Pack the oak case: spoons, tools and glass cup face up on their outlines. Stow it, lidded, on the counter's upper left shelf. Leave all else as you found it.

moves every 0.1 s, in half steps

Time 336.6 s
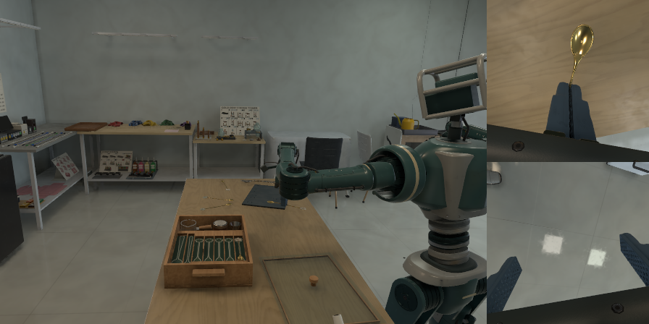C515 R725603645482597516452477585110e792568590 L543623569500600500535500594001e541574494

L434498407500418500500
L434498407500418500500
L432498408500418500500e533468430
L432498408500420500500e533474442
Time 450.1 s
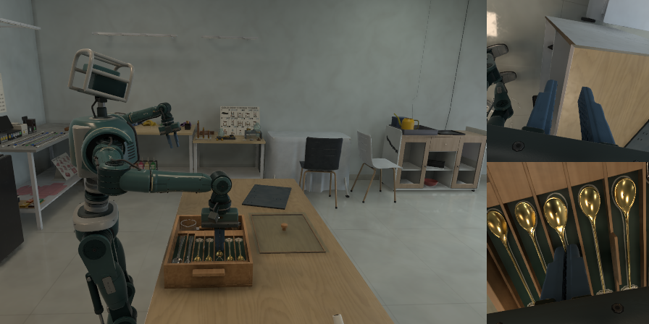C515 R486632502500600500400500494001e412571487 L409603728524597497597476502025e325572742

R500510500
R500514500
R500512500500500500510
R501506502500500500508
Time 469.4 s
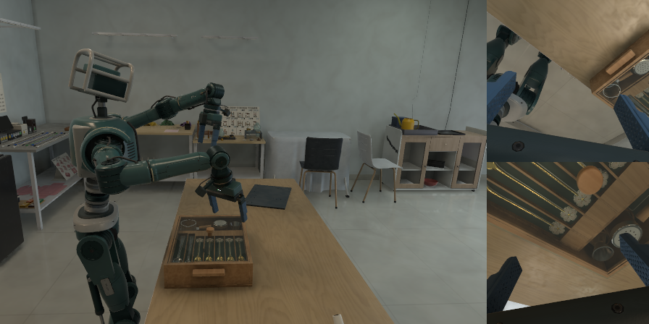C515 R492612520518596523420500560110e411570485 L465572603485598490552499414109e417540652

B503494444
B504493435
B504493432
B504493435
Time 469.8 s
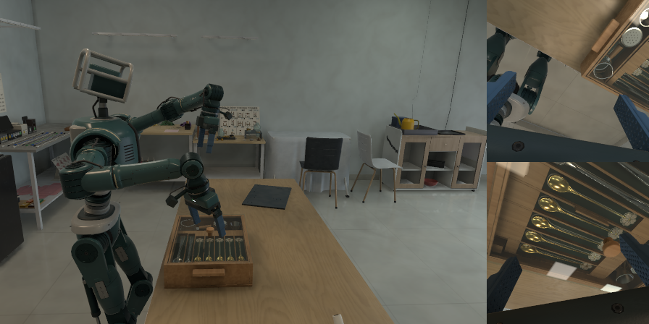C515 R476612493522596520432500573110e390570475 L464572580483598493535500406109e425540637

B503494442
B502495454
B501497470
R501498502
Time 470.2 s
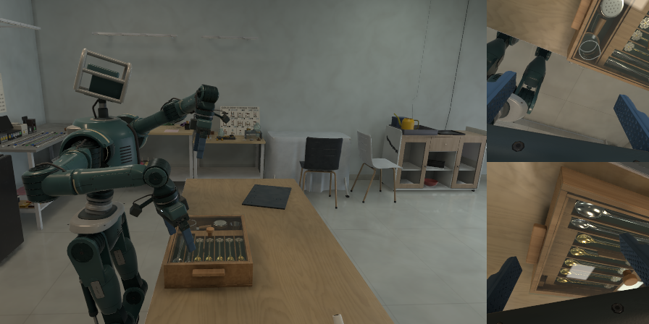C515 R460612475524595517443500582110e373570469 L461572563483598496522500402109e430540625

hold
hold
hold
hold
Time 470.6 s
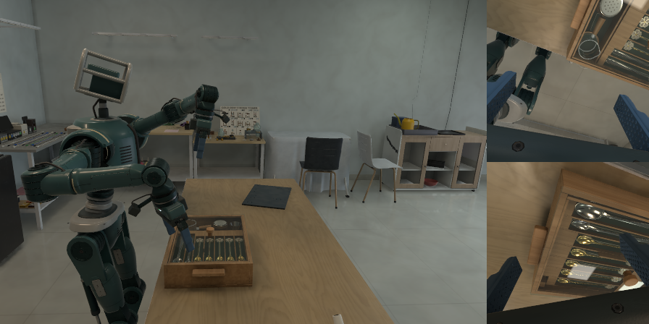C515 R461612475524596517443500582110e373570469 L461572563483598496522499402109e430540625

hold
hold
Le504510499
hold
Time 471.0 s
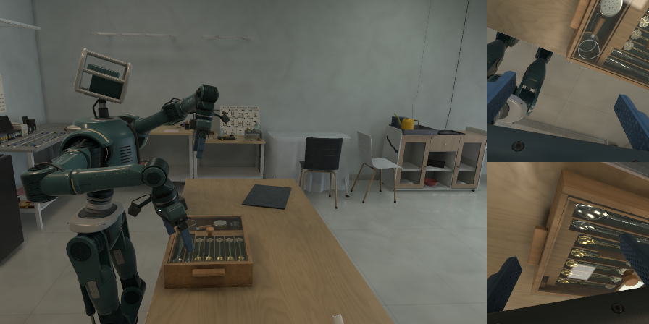C515 R460612475524596517443500582110e373570469 L461572563483598495522499402109e431541625

hold
hold
R504500499500494500500 L501506502502508499500
R510502501498484501500 L505516504501518497500
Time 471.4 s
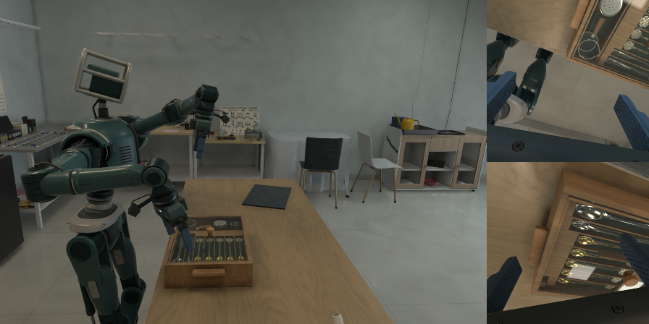C515 R461612475524596517442500581110e373570469 L461572563483598496520500402109e431542625

R521504503498470504500 L511530505500534493500
R531504503494456506500 L517544508501550490500
R542504501493440507500 L522556507499564488500
R548506500490430507500 L523564506497574485500
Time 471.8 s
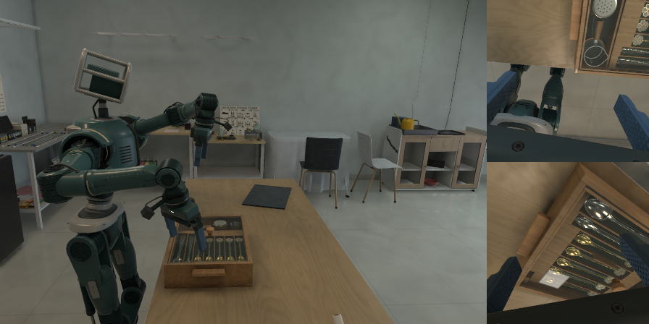C515 R467612476515597520420500560110e384571471 L464581564488599501486500401109e433545626

R552506499489426505500 L526568502494580484500
R549504498489428505500 L525568498493580486500
R544504497491436504500 L525568491492580488500
R538504499491446501500 L525568483489580488500
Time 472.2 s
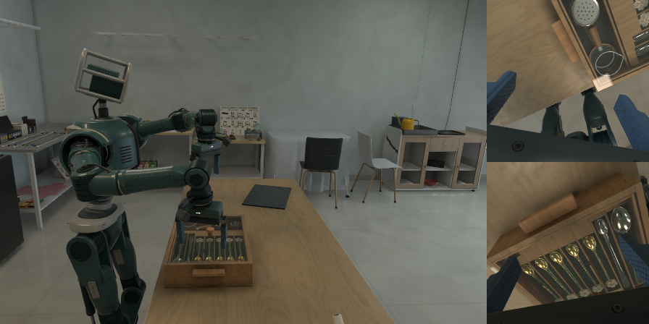C515 R477614475502599517401499513110e402572477 L469595564499600500434499425109e438552631

R528504498494462499500 L523566477488580489500
R516502499497476499500 L522564476489578491500
R506500498497488499500 L519558475488570493500
L516550477489560495500
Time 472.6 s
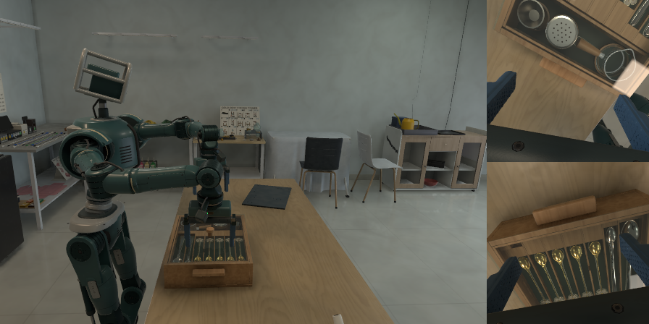C515 R481614475499599514400500493110e408571481 L474609559503600491404500471109e440560632

R500500500 L512536485492544498500
L507522493494526499500
L502510496497512499500
hold
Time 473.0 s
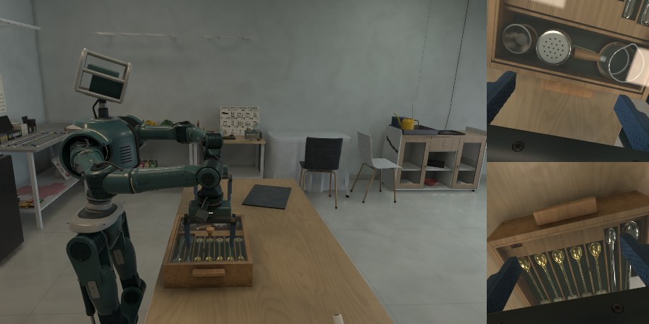C515 R481614475499599514400500493110e408571480 L475614557501599486400500493109e440564631

hold
hold
R500510493497500499500 L498510508504500499500
R499524484493500500500 L497524517508500502500
R498548475487500499500 L494546523513500501500
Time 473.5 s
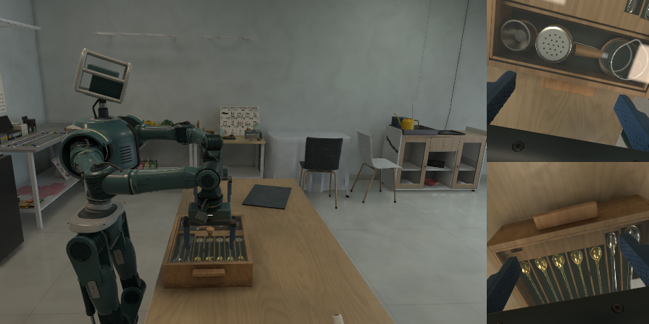C515 R481616474499599512400500493110e408572480 L475617558501599489400500493109e440565631

R497564473484502498500 L492564527516500502500
R497568481488502501500 L494570521
R499564491 L498566508504500499500
R499554498 L499556503
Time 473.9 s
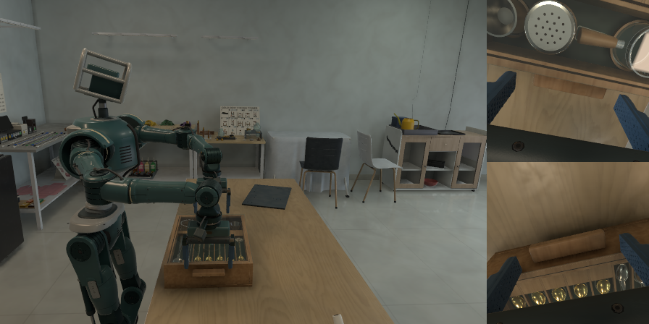C515 R480630470499600504400499494110e407576480 L474630562500600496400500493109e441571632

R500546500 L500546500
R500534500 L500534500
R500526500 L499526498
R500514500 L500516500
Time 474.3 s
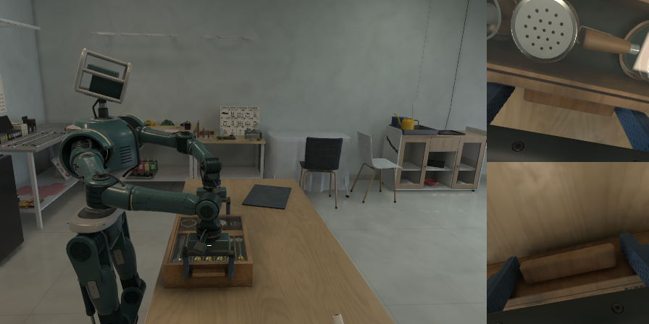C515 R480638470499600504400499494110e407579480 L474638562500600496400500494109e440575631

R500506500
hold
R500500500499500498465 L500498500500498500465
hold
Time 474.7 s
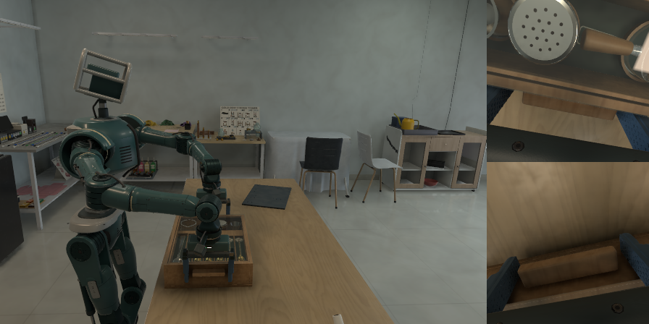C515 R480638470500600504400500494107e406579480 L474639562500600496400500493109e440575631

L500500500500500500500
L500500500
hold
hold
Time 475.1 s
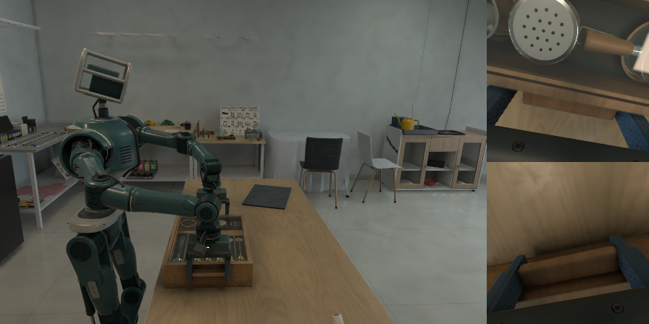C515 R480638470500600503400500494090e406579480 L474639562500600496400500493098e440575631

hold
hold
hold
hold
R498492501 L503492501
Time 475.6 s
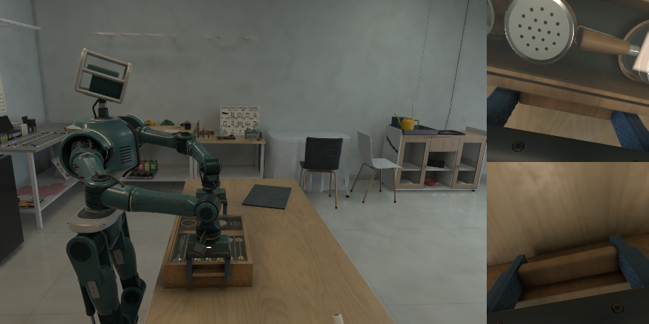C515 R480638470500600503400500494090e406579480 L473639562500600496400500493089e440575631

R499482503 L504484502
R498466508 L503466508
R494450521 L499452520
R485456546500500500500e481480489 L492456546499500498500
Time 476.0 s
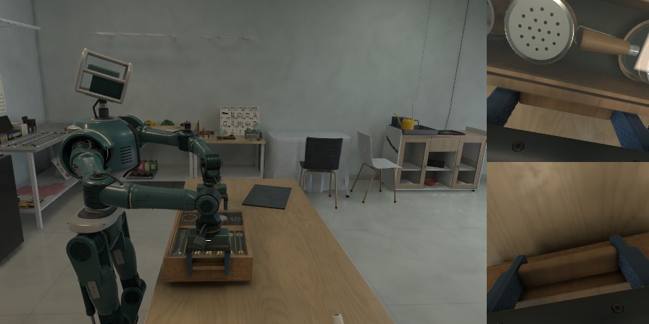C515 R480633472500600503400500495090e405577479 L473633565500600496400500494089e441573634

R478466572e477484487 L490468572500502500500
R474480591503502501500e478494488 L490480590500502500500
R473486597503502501500e483500492 L489486596502502499500
R470492599503502501500e489500495 L486492598502502499500
